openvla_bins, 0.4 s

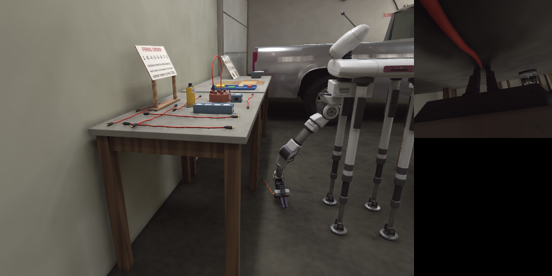R 571 499 1919, 11 86 -51, 99 -6 11, 14. Base. Camera 1102, -3 -95 -31

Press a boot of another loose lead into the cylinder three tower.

127 116 124 128 128 128 0 128 128 128
